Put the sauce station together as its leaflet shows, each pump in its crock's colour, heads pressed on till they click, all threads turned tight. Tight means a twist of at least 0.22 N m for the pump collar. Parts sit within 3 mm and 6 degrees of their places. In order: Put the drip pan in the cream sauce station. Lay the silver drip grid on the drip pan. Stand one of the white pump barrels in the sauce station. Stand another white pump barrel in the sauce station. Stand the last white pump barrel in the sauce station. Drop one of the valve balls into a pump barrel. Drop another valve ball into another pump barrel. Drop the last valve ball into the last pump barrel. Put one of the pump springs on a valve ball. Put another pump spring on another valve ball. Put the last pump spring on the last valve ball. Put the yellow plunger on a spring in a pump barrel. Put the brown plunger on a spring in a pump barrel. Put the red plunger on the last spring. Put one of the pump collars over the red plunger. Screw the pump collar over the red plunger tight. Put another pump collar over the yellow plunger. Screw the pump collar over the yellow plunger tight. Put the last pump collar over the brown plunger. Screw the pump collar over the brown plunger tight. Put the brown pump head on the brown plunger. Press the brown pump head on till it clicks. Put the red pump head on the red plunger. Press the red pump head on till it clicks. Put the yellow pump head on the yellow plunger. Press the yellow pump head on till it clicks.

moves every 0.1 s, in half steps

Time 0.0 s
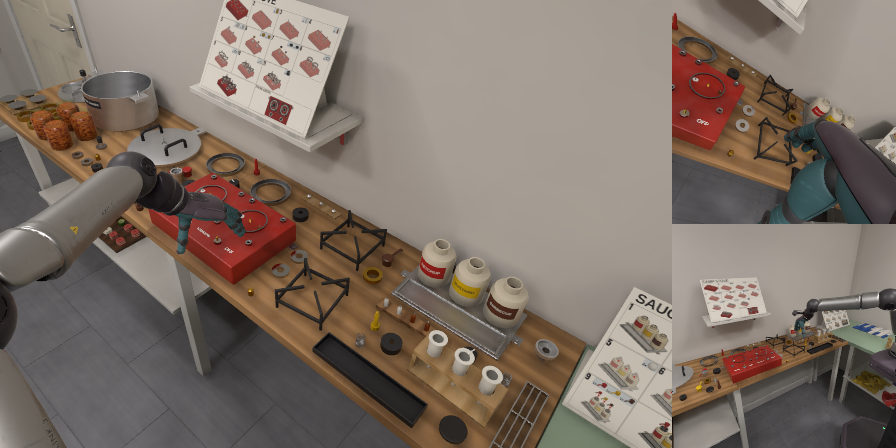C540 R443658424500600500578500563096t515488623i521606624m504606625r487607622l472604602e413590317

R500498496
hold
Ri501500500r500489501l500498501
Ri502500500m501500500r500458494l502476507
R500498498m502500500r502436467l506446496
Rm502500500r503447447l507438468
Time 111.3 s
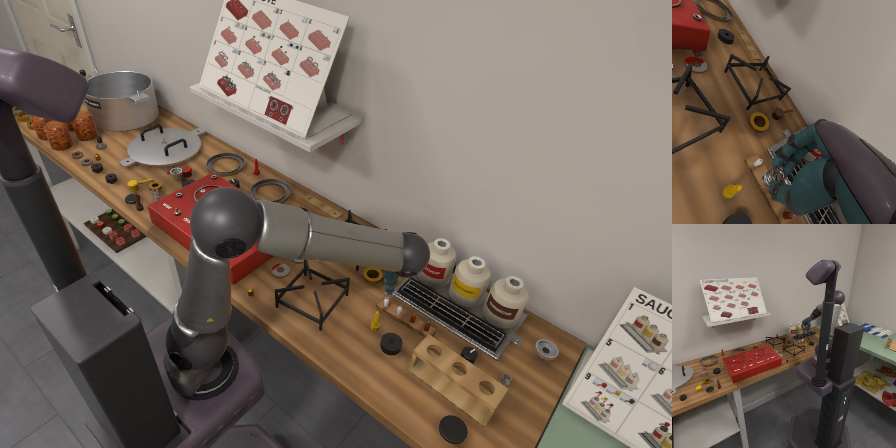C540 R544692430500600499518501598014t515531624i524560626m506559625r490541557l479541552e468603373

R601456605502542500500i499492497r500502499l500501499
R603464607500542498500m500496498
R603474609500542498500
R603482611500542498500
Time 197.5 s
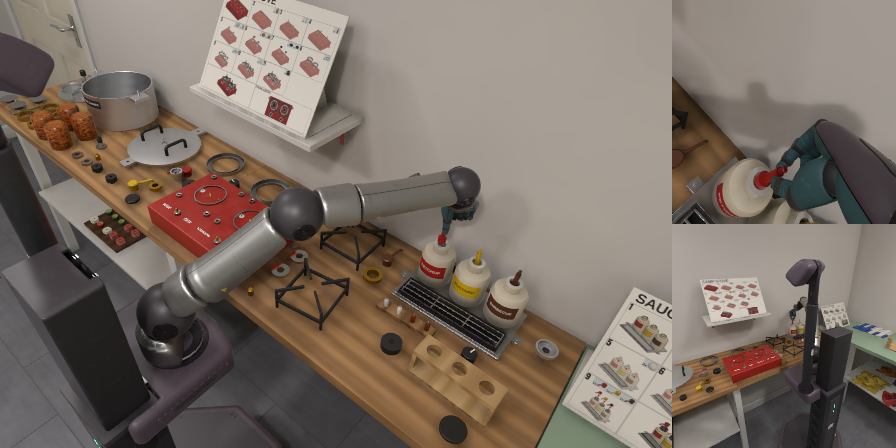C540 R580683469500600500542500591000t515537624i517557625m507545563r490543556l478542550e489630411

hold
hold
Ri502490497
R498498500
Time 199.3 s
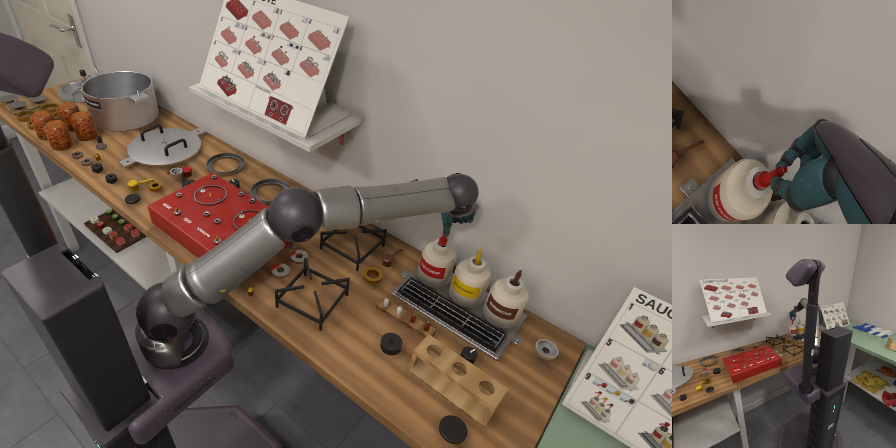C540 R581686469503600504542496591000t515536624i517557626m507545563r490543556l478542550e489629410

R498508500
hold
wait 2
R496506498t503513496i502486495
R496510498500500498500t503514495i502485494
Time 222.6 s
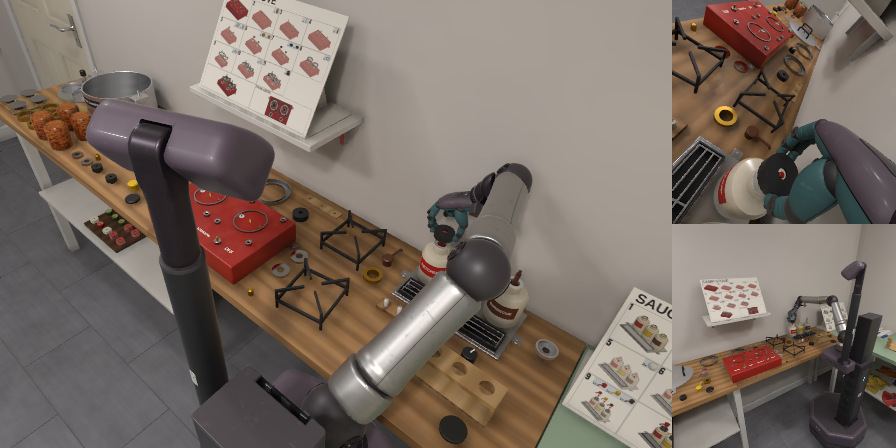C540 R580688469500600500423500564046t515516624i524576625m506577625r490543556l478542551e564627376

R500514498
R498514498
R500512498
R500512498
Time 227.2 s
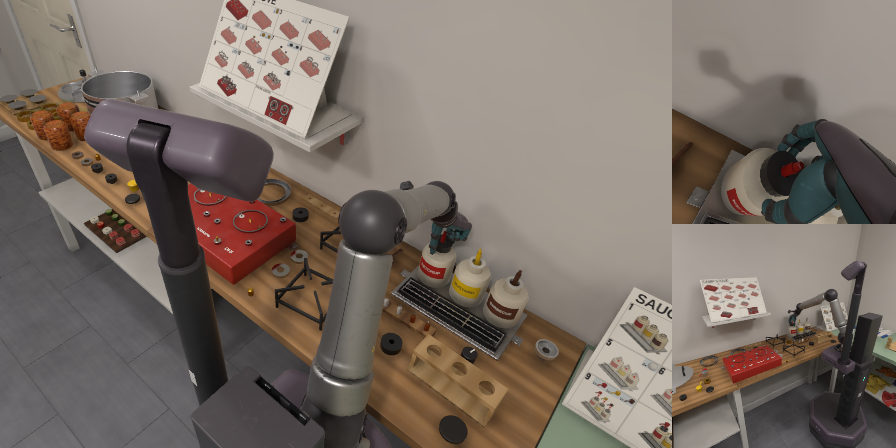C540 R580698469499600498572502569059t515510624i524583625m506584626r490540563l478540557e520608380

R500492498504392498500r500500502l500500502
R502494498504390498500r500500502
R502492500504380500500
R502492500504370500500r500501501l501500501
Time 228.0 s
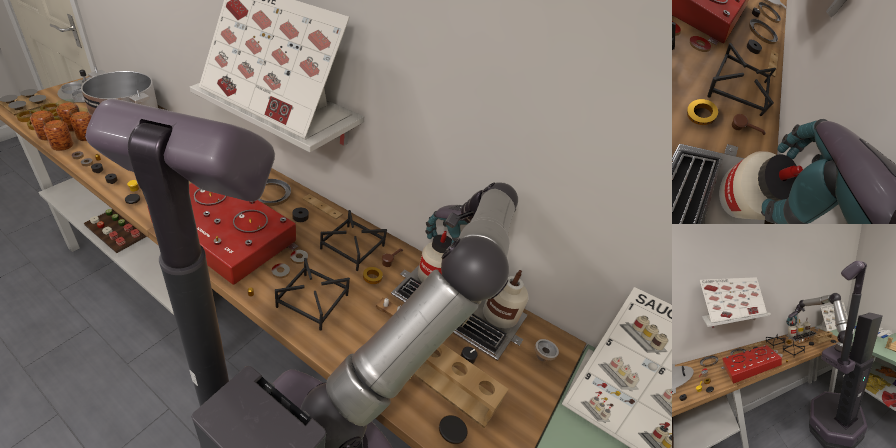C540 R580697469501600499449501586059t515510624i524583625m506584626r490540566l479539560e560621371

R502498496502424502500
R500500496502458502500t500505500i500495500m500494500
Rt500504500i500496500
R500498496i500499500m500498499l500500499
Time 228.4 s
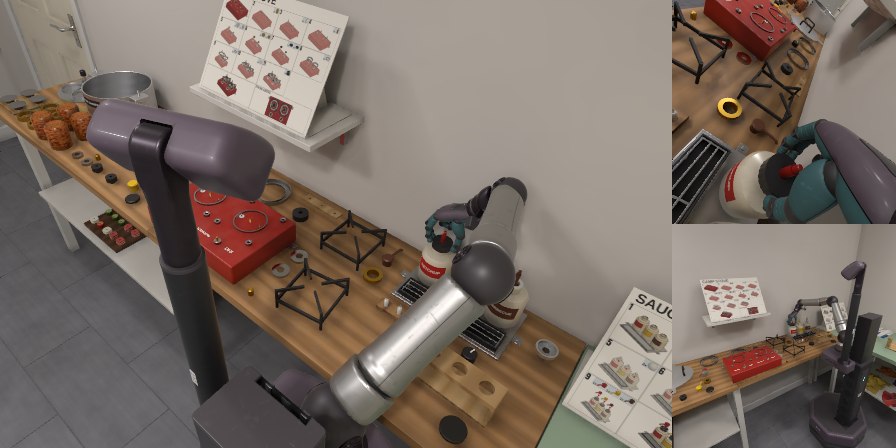C540 R580697469500600500424500564049t515514625i524578626m506578626r490540566l479539560e566629376

Rt500507500i500497500m500497499r500500498l500500498
Rt501511498i499496499m500495498r500500497l501500497
hold
Rt500512498i499493499m500493499r500500497l501501497
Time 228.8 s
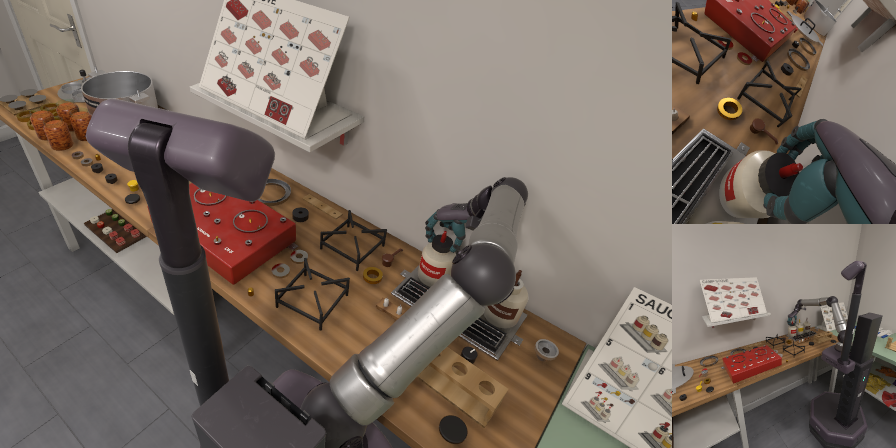C540 R580697469500600500423500564047t515516624i523577625m506577625r490540563l479539557e566629376

R498498498500508500500r500500497
R498498498500546500500t500511499l500500498
R498498498500592500500r500500497l500500498
R498498498500628500500
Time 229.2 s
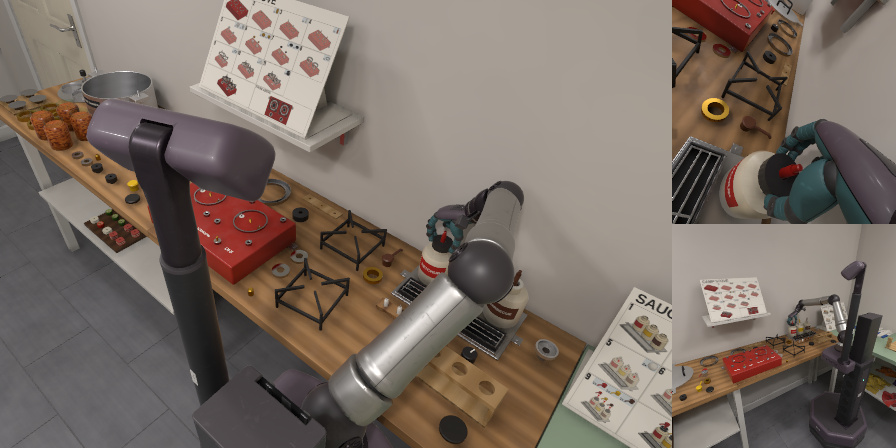C540 R580697469500600499444500583046t515515624i523576625m507576625r491540560l479539554e563625373

R500498498500644498500r500501497l500501498
R500500496500640498500
R500498496502632498500
R500498496502622498500t503510499i500496500m500495499r499501498l500501498
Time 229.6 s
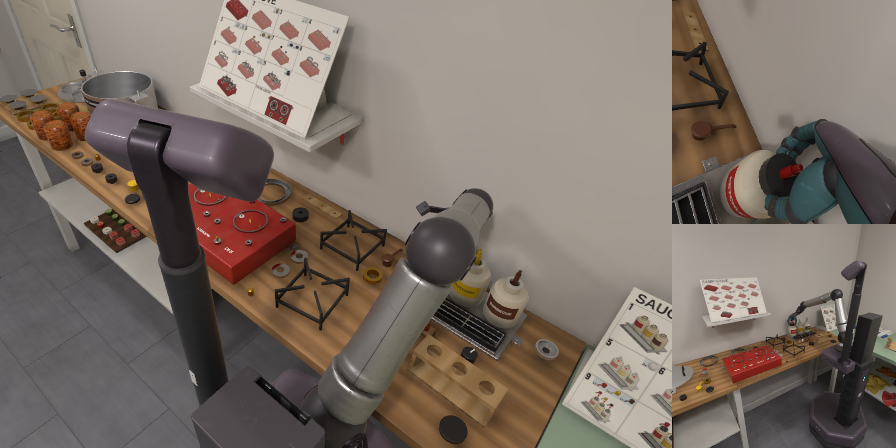C540 R580697469500600499515501599046t514516624i523576625m506576625r491541558l479540553e544611370

R500498496502616498500
R500498496502610498500
R498498496502610498500t502509499r500502499l500501499
R498498498500614498500t501509499
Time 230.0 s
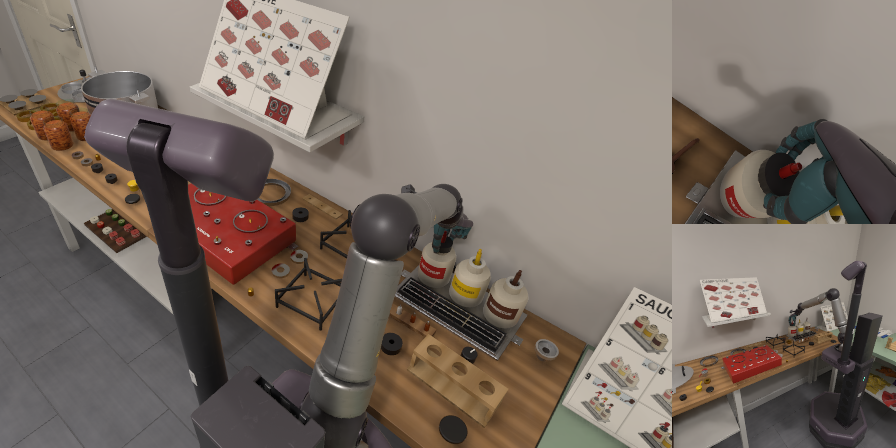C540 R580697469499600500569501573046t515516624i524577626m507577625r490542556l478542551e524607377

R498496498500620498500
R500496498498632498500
R500496498498640496500
R498496498498632496500
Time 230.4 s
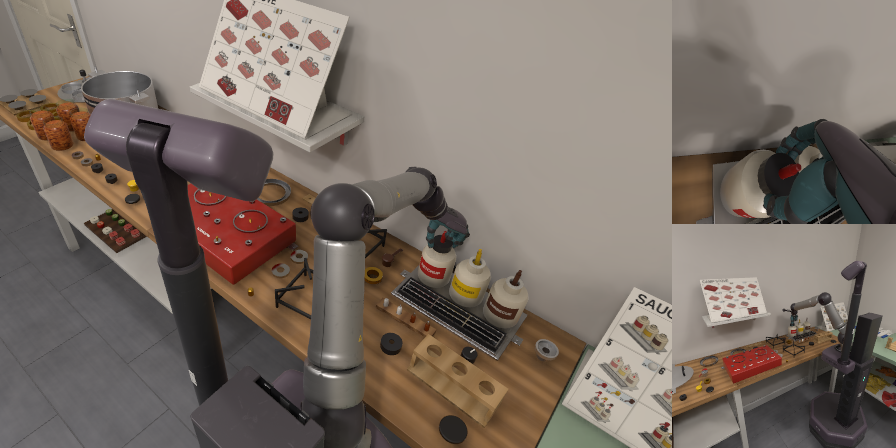C540 R580697469499600501599501511046t515515624i524577626m507576625r490543556l478542551e509613391

R498496498498614496500t501507499i499496499m499496499
R496498498498576498500t500503500i500499500m500499500
R498498498498534500500t500499500i500502500m500501500
R498498498498470500500t500497500i500504500m501504500
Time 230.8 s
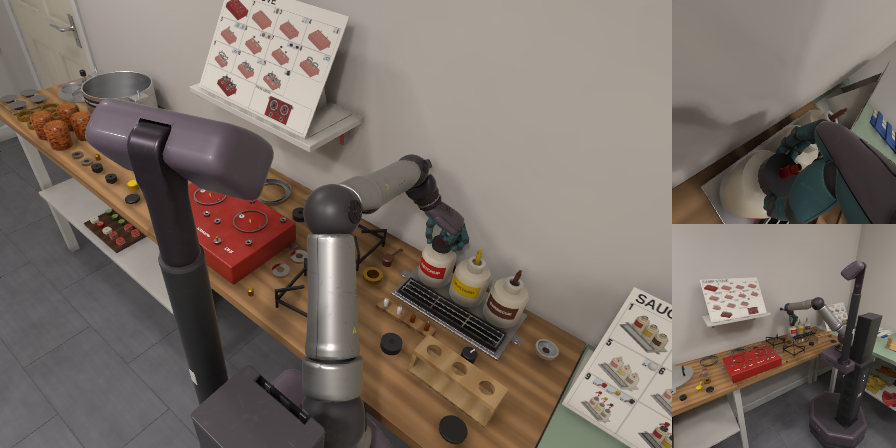C540 R580697469500600500596500472049t515514624i524578626m507578626r490543556l478542551e505622402

R498500496500414500500t501495500i500505500m500505500
R498500496500374500500t501495500i500505500m500506500r500498504l500498504
R498500496500356500500t500497500m500504500l500499503
R498498496500362500500t500499500m500501500r500498507l501498506
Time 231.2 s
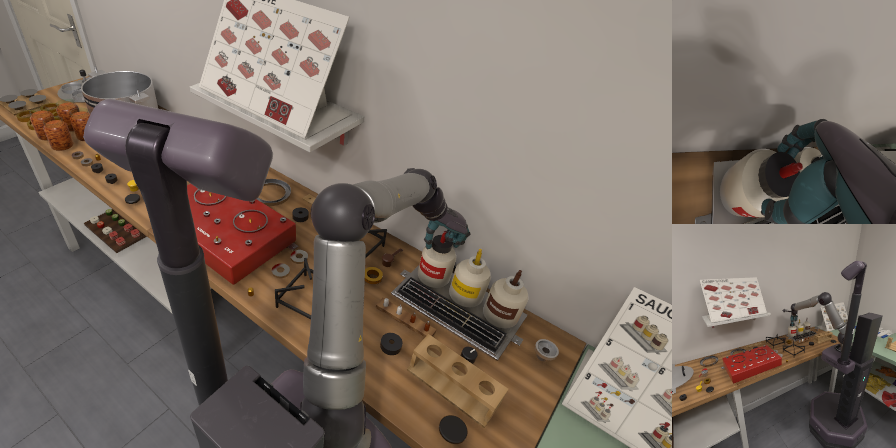C540 R580698469498600499594502534059t515510624i524583626m507584626r490541559l478541554e509613391

R498496498502374498500r500500504l500499503
R498494498504384498500r500500503l500500503
R500494498504390498500r500500502l500500502
R502494498504392498500r500500502
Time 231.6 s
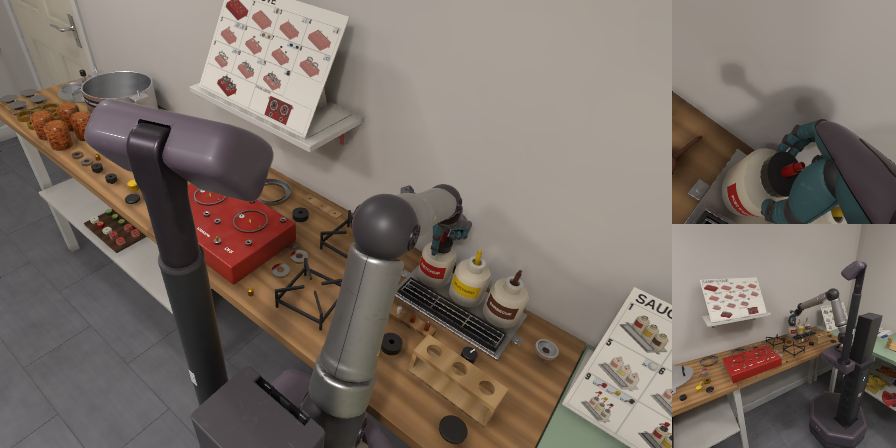C540 R580698469499600499561502579059t515510624i524584626m507583626r490541563l478540557e524607378

R502494498502390498500r500500502
R502494498504380500500r500500502l501500501
R502492498504370500500
R502492498504360502500r500499501l500500501
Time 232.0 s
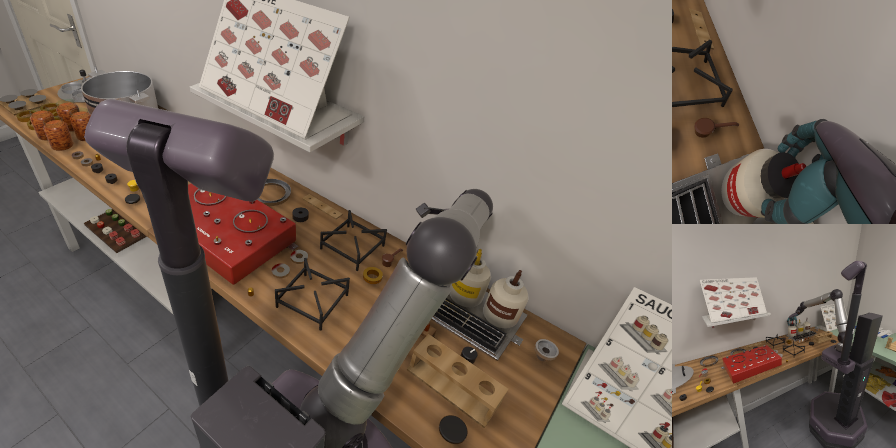C540 R580698469501600498504502600059t515510624i524584626m507583626r490541565l479540558e545611370

R502490498506354502500l500499501
R502494496504366504500
R504496496504386504500t500505500i500495500m500495500
R502498494502424502500
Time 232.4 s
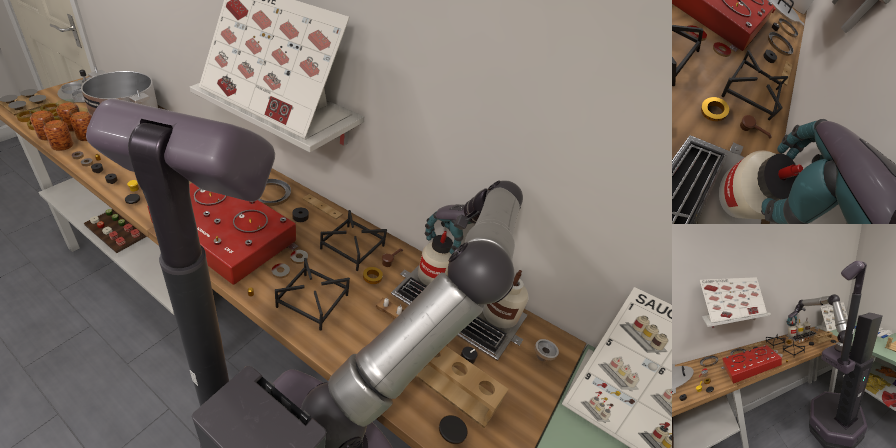C540 R580697469501600500437501577058t515510624i524583626m507582626r490540566l479539559e563625373

Rm500495500
Rt500504500i500496500m500497500
Ri499498500
Rt500508499i499496499m500496499r500500498l500501498
Rt500511498i499495499m499494498r500500497l501500497
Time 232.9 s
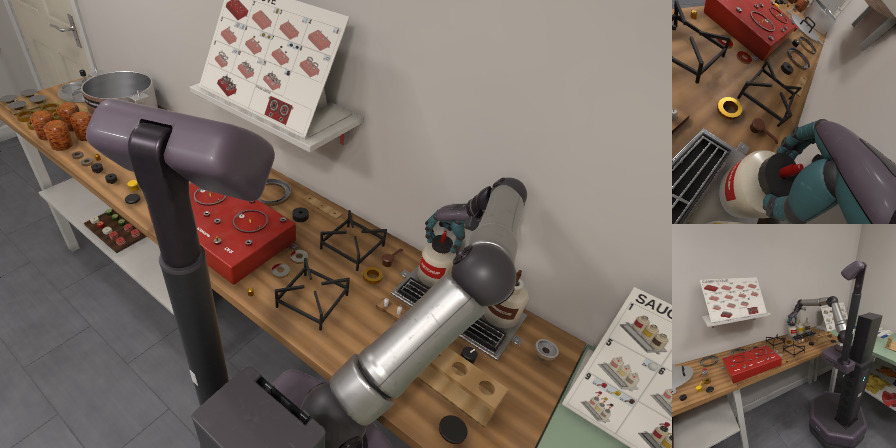C540 R580697469500600500424500565048t516515625i523578626m507578626r490540566l478539559e566629376

Rl501501497
Rt500512499i500494500m500493499r500500497l501501497
R500498500500506500500t500511499r500500497
R500498500500546500500l500500498
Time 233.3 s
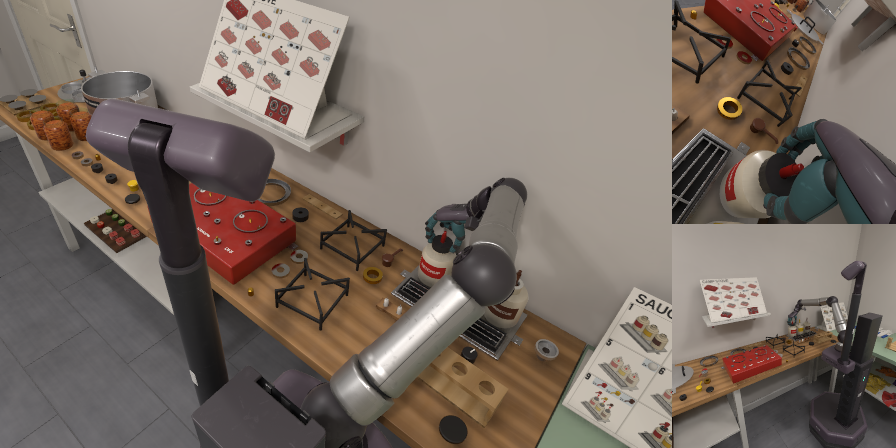C540 R580697469500600500424500565046t515516624i524577625m506577625r490540562l479540556e566629376

R500498500500590500500r500500497l500500498
R498498498500628500500t500510499i499496499m499495499l500500498
R500500498502644500500t500508499i499497499m499496499r500501497l500501498
R500500496502642500500t500506499i500499499m500497499
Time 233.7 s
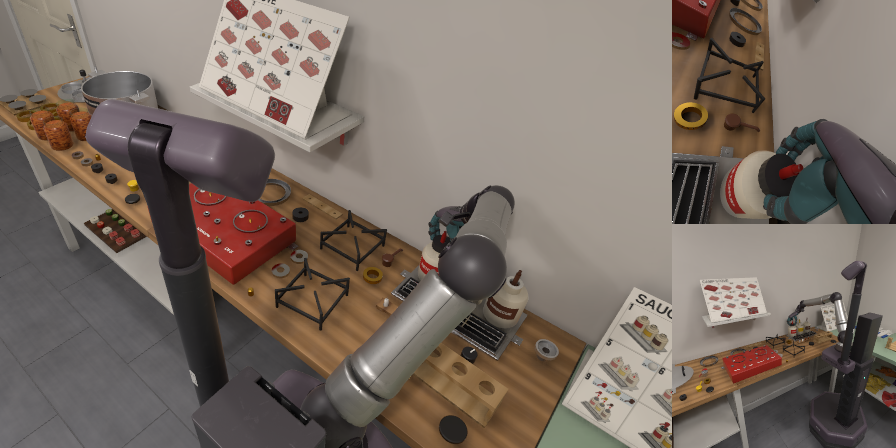C540 R580697469500600499470501595047t515515624i524576625m506576626r490540559l479540553e555617369

R500500496502632498500i500499500r499502499
R500498496502622498500t501510499i500497500m500496499
R500498496502612498500t502512499i499495500m500494499r499502499
R500496496502608498500i499494500m499493499l500501499
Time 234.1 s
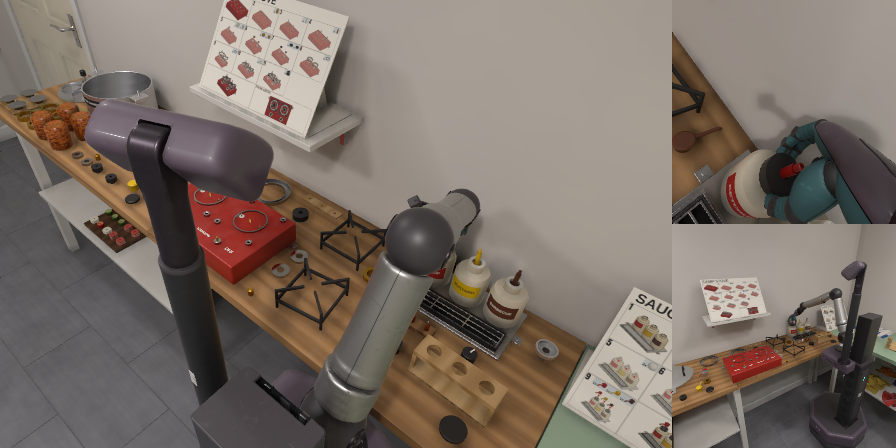C540 R580697469499600499538501593046t514516624i524577625m507577625r490542558l479541552e534608373

R500496498500606498500
R500498498500612498500i499493499r500500499
R500496498500618498500t501510499i499494499
R500496498498630496500t501508499i500495499m500494499
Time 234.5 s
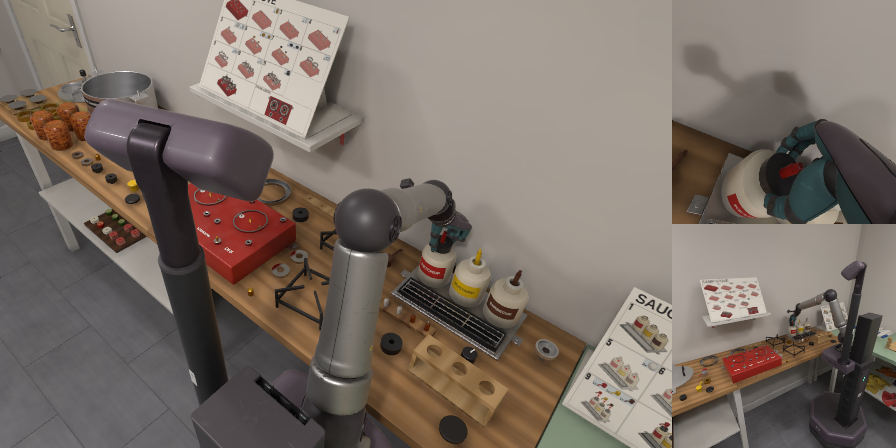C540 R580697469498600500578501562046t515516624i524577626m506577625r490543557l478542551e516609383

R500496496498640496500t501507499m500495499
R500496496498634496500t501508499m500494499
R498496498498616496500t500507499i499496499m500495499
R498496498498578498500t500503500i499499500m500498500
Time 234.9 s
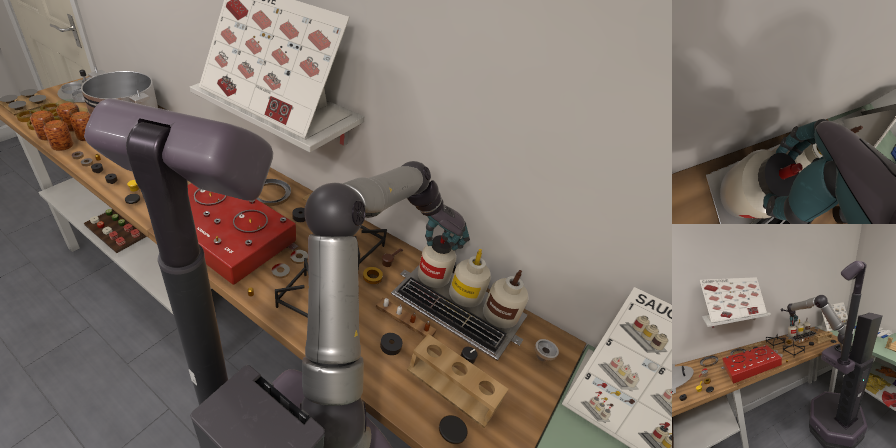C540 R580697469499600501600501495047t516516624i524577625m506577625r490543556l478542551e506618399

R498498498498538498500t500499500i500501500m500501500
R498498496500476500500t500497500i500503500m500503500
R498498496500420500500t500495500i500505500m500505500
R500498496500376500500t500495500i500506500m500506500r500499504l500500502
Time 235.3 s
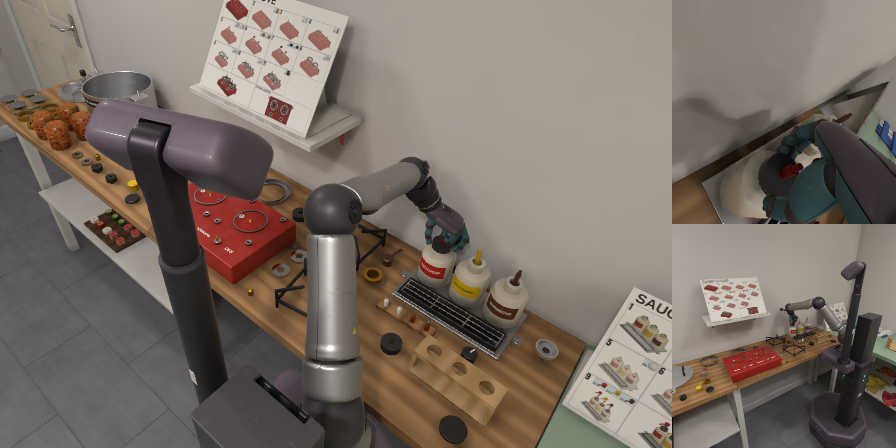C540 R580697469500600500599500486052t515513624i524580625m506580626r490543556l478542551e505619399

R498500496500358500500t500497500i500504500m500504500l501498505
R498500498502360500500t500499500l500499503
R498498498502372498500r500497504l501498505
R498494498504384498500r500498504
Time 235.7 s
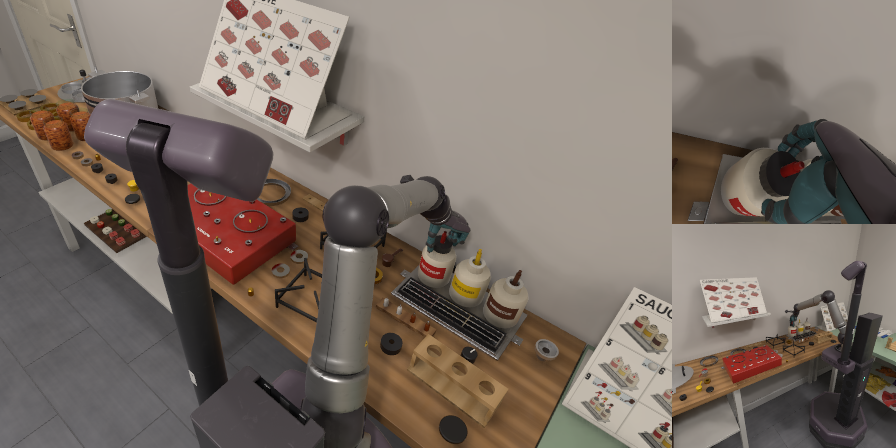C540 R580698469498600499583502556059t515510624i524583625m506584626r490541561l478540555e516609384

R500494498504392498500
R502492498504394498500r500500502l500500502
R502494498502394498500r500500502
R502492498504384500500l500500501
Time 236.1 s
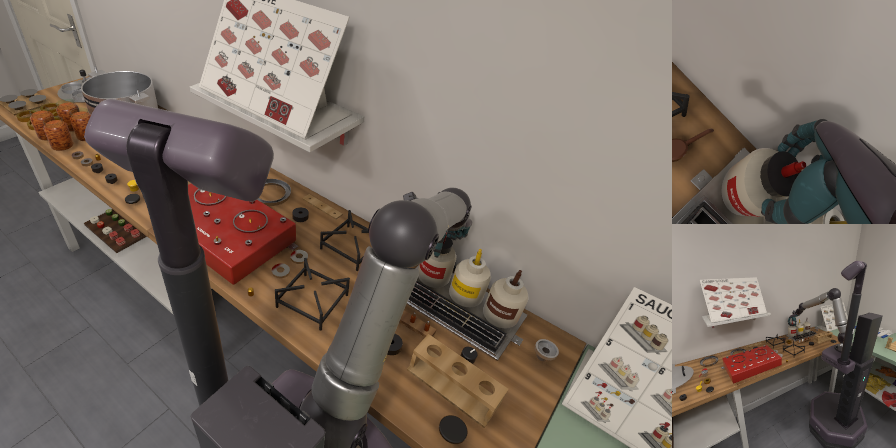C540 R580698469500600498539502592059t515510624i524584625m506584626r490539565l478539559e533608373

R502492498504374500500r500501501
R502492498504362502500
R502492498506354502500
R502492498504362502500
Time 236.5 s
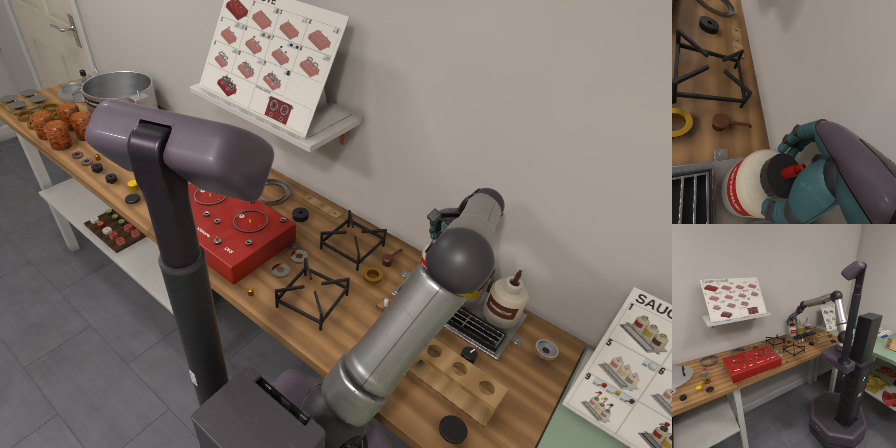C540 R580698469501600498480502598059t515510624i524584625m506584626r490540566l478539559e555617370

R504494496504380504500t500504500i500496500m500496500
R502496496502416502500t500505500i500495500m500495500
Rt500505500i500495500m500495500
Rt500504500i500496500m500495500
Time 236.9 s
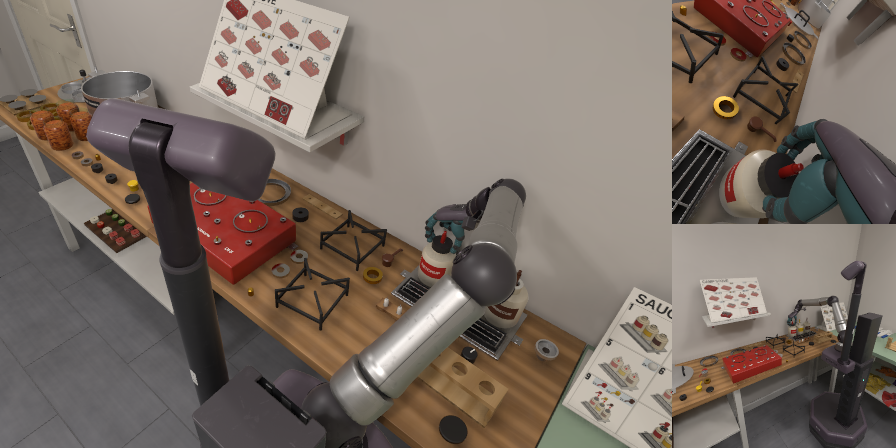C540 R580697469501600500426501567051t515514624i524579625m506579626r490540566l478539559e566628375

Rt500502500i500499500m500498499
Rt500506500i499497500m500497499r500500499l501500499
Rt500511499i499496500m500495499r500500497l501500497
Rm500495499
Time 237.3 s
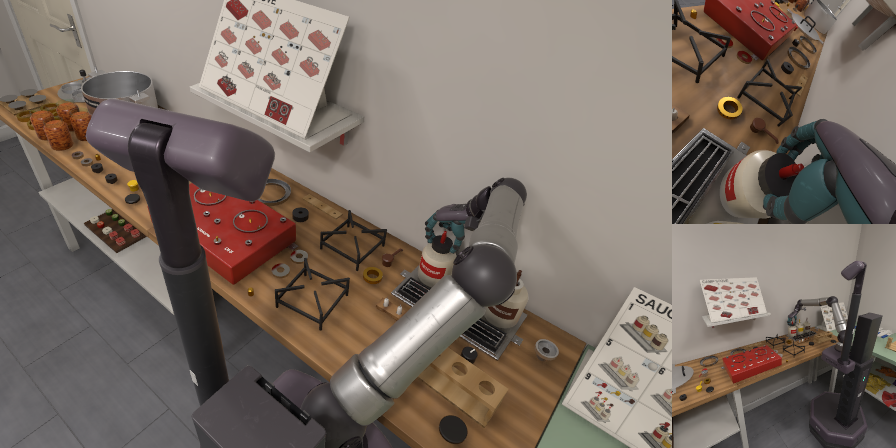C540 R580697469501600500424501565047t515515625i523577626m506577625r490540565l479539558e566629376

Rt500512498i500494499m500493499r500500497
R500498498500502502500t500512498i500493499r500500497l500500498
R500498498502536500500l500500498
R500498498500582500500i499494499r500500497l500500498
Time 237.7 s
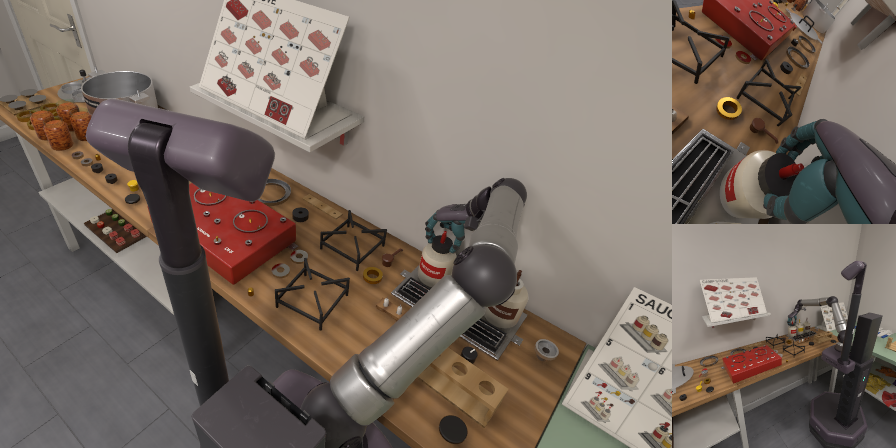C540 R580697469500600500424500565046t515516624i524576625m506577625r490540561l479540556e566629375

R498498498500622500500t500511499i499495500r500501497l501501498
R500498498500644500500t500510499i499496500m500495499l501501498
R500500498502642500500r500501497l500501498
R500500496502634498500t502508499i500498499m500497499r500501498
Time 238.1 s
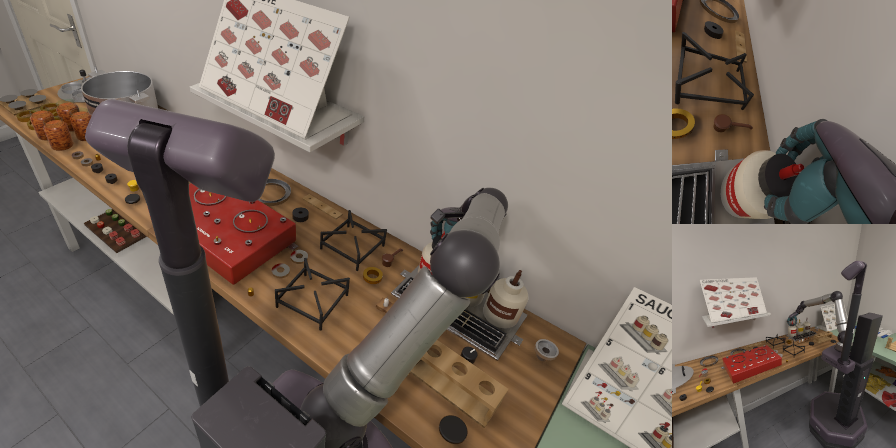C540 R580697469500600499486501599046t514515624i524576626m507577625r490541558l479541553e551614369

R500500496502624498500t502506499i500499499r500502499
R500498496502616498500t502505500m499498500r500501501l500500501
R500498496502608498500t502507500i499497500m499496500r500500502l500500502
R500498498500606498500t502511499i499494500m499493499l500500501
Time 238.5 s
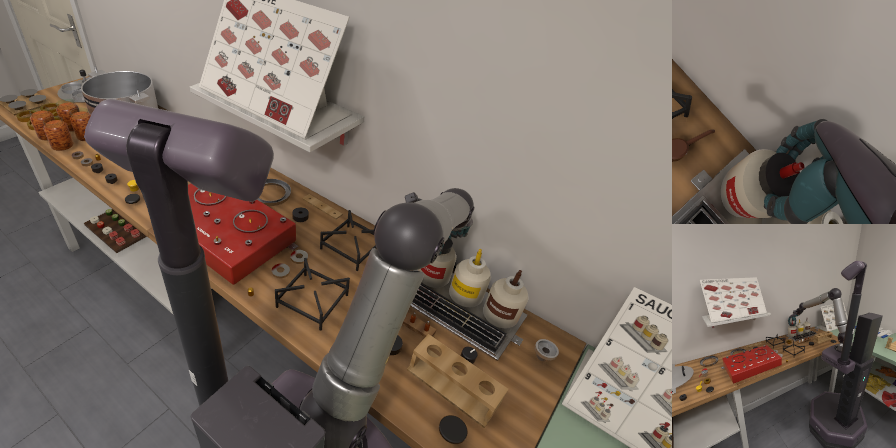C540 R580698469499600500549501587047t515516624i524577625m506578626r490542558l478541553e530607374

R500498498500610498500t502512498r499501499l500500499
R500496498500616498500i499493499m500492498l500501498
R500496498498628496500t501510498m500493498r500501498
R500496498498638496500t501509499i500494499m500494499
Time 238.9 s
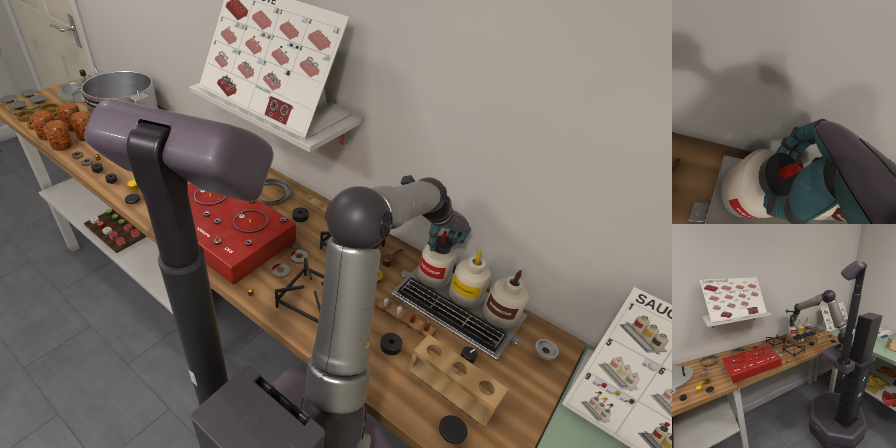C540 R580698469498600501590502543046t516516624i524576625m506577625r490543557l478542552e513610386

R498494498496636496500t500510499r500500499l500500499
R498494496498622496500i500495499
R498496496498588498500t500505500i499498500m500498500
R498498496t501500500i499501500m500500499l500500501
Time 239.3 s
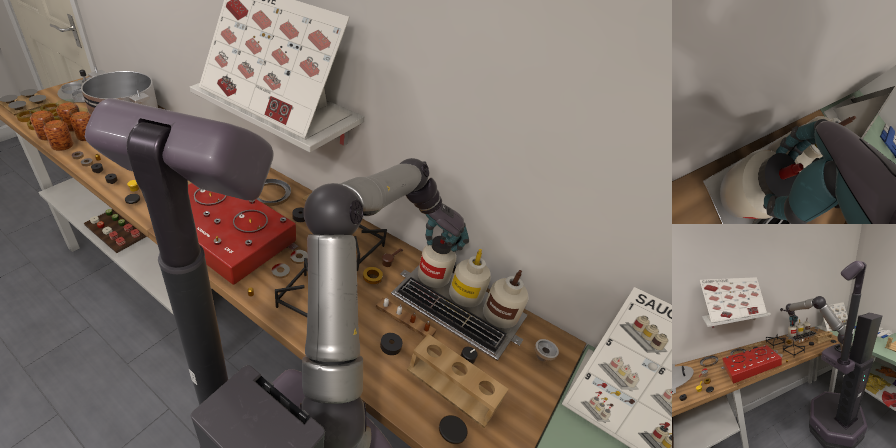C540 R580698469500600500599500483046t515516624i524576625m506577626r490543556l478542551e505621401

R498498496500488500500t501497500i499503500m500502500r500500501
R498498496500428500500t500495500i500504500m500504500
R498498496500382500500t500495500i500506500m500506500r500498502l500500501
R498500498500358500500m500504500r500497504l501498505
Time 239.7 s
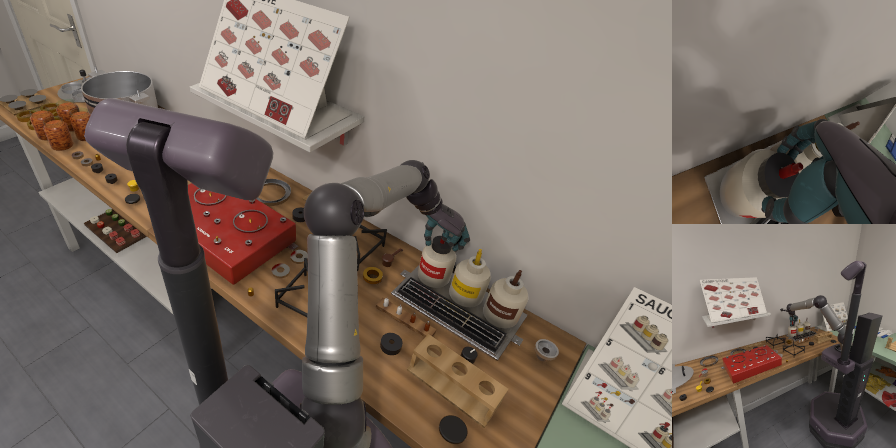C540 R580698469499600500600501499055t516511625i524581625m506581626r490542558l477542552e506617396

R498500498500360500500t499499500l501499504
R498498498502370498500r500500506
R498496498504382498500l500500502
R500494498504390498500
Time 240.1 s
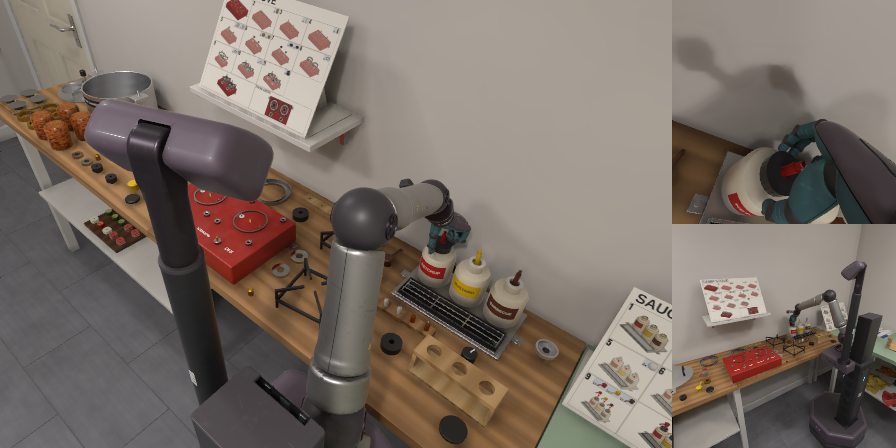C540 R580698469499600498576502565059t515510625i524584625m506583626r490540564l478540556e519608382

R502494498504394498500r500500502l500500502
R502494498504396498500
R502494498504388500500l501500501
R502492498504376500500r500500501
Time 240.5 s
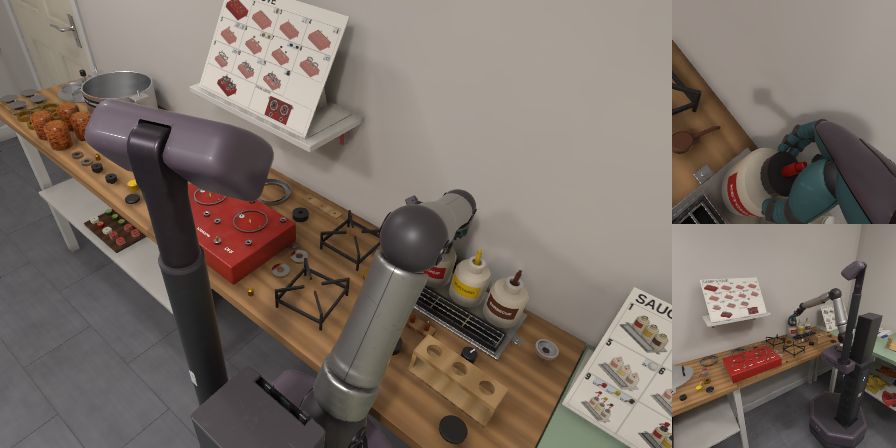C540 R580699469500600498536502593059t515510625i524584625m506583626r490540565l478540558e537609372

R502490500504364502500
R502490500506354502500l500499501
R502492498506360502500
R504494496504374502500t500501500i500499500m500499500
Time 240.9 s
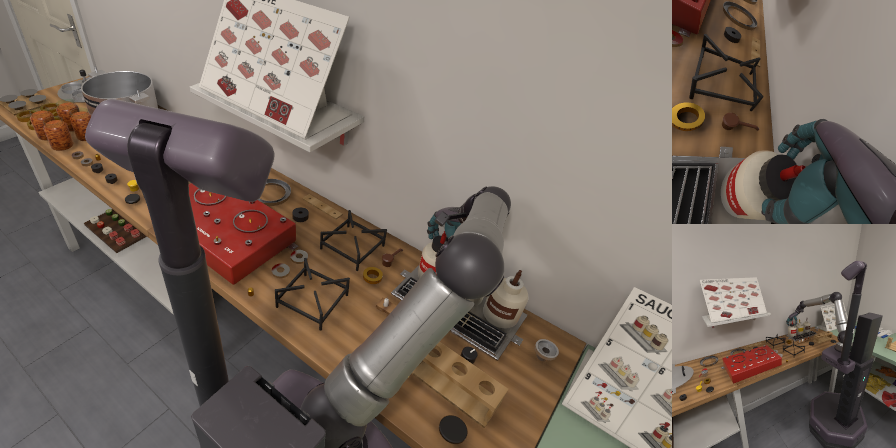C540 R580698469501600499456502590059t515510625i524584625m506583626r490540566l478539559e559620370

R504496494502408502500t500505500i500495500m500495500
R502498496502446502500
Ri500495500m500495500
Rt500500499i500499500m500499500
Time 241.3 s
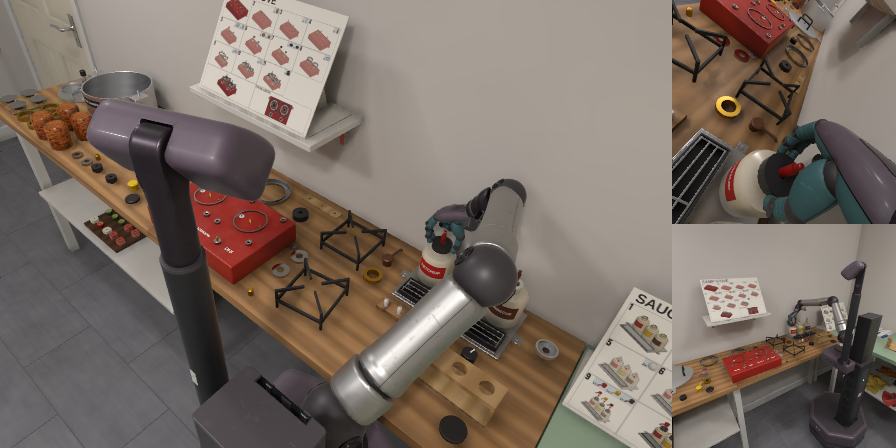C540 R580698469501600500425500566051t515514625i524579625m506579626r490540566l478539559e567629375

Rt500504499i500498500m500498499r500500499l501500499
Rt500509499i500496500m500496499r500500497l501500497
Rt501512499i500495499m500494498
Rm500495499r500500497
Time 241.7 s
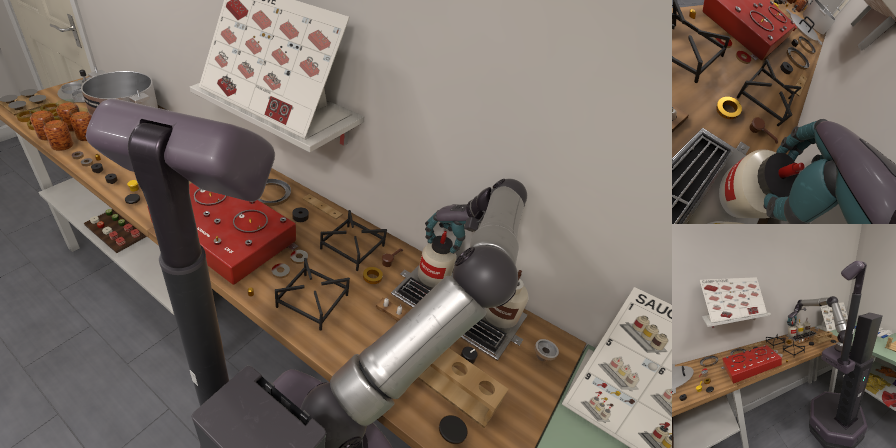C540 R580698469500600500424500565047t515516624i524577625m506578625r490540564l479539558e567629375

Rt501512499i499494499m500493499r500500497l501500498
R498498498500528500500t501518497i499491499m500490498l501501498
R498498498500574500500t501523495i499489498m500488497r500500497l501501498
R498498498500616500500t501524495i499489498m500488497r500500497l500500498
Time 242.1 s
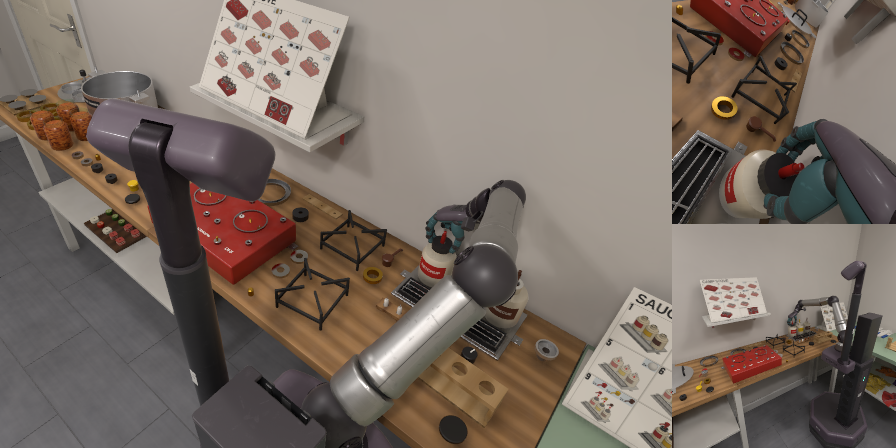C540 R580698469500600500433500574045t515516624i524576625m506576625r490540561l479540555e565626373

R498498496500640500500t502525495l500500498
R500500496500644500500r500501497l500500498
R500500496502636500500l500501498
R500500496502626498500
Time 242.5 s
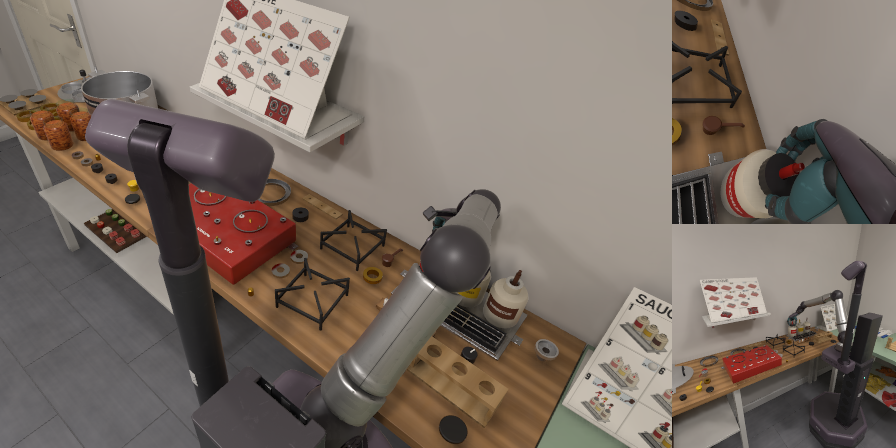C540 R580698469500600499501501600045t513516624i524575625m506576625r490541558l479540552e547612369

R500498496502616498500
R498498496502610498500t504524495r499501499l500501499
R498498498502606498500
R498498498500610498500
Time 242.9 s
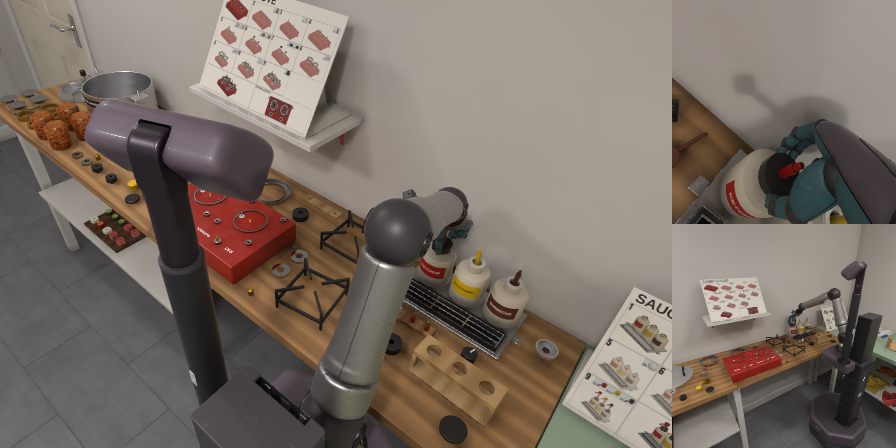C540 R580698469499600500558501581045t514517624i524576625m506577625r490542557l478542551e526607376

R498498498500616498500t504524495m500487497r500502499
R498496498500610498500
R498496498500592496500
R498496498500572496500
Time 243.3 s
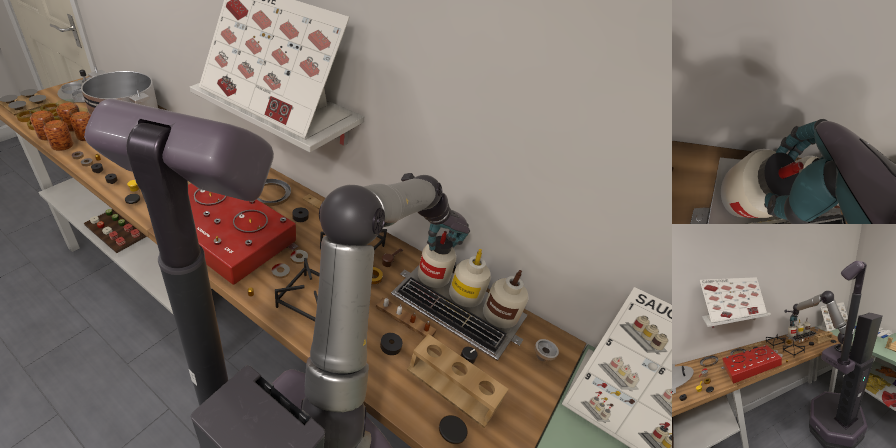C540 R580698469499600501593501536045t515517624i524576625m506577625r490543556l478542551e511611388

R498496498498560498500
R498496498498554498500
R500496498498552500500
R500496498500552500500
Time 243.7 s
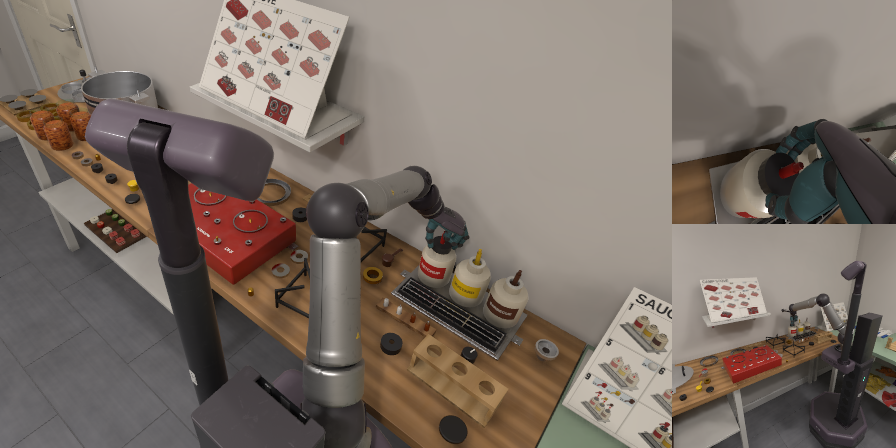C540 R580698469500600500600500506045t513517624i524576625m507577625r490543556l478542551e506615395

R500496498500552500500t506523495i498488498
R498496496500546500500
R498496496500536500500t509523495m499486496
R498496496500526500500
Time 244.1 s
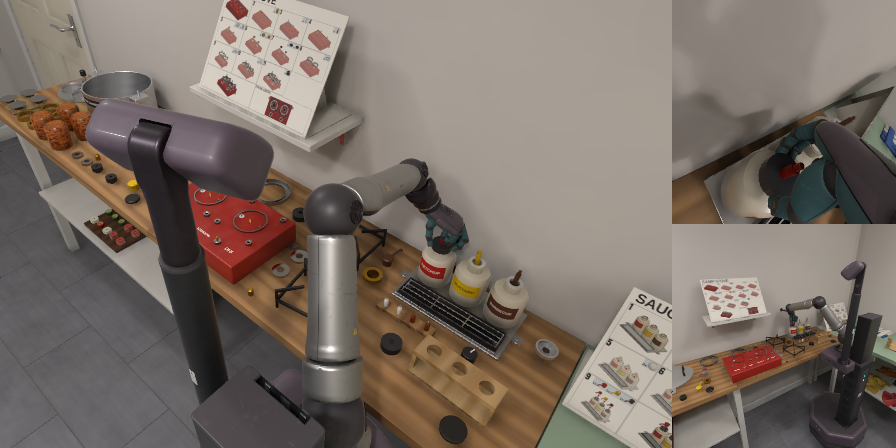C540 R580698469500600500598500481044t510518624i525576625m507577626r490543556l478542551e505620400

R498496496500520500500t512523495
R500498496500494500500
R500498496t513523495i496488498
hold
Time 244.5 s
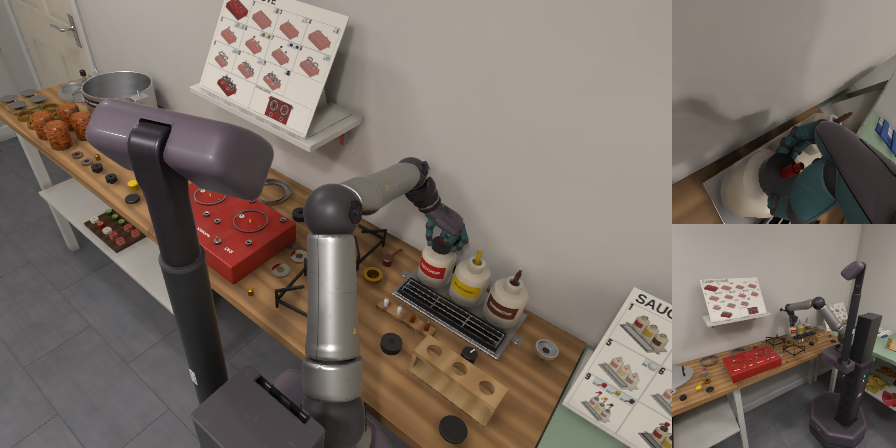C540 R580698469500600500598500480044t512518624i525576625m507577625r490543556l478542551e505620401

hold
hold
Rt506512498i498494499m500493498
Rt499500500i501500500m501500500
Rt500498500i500502500m500502500
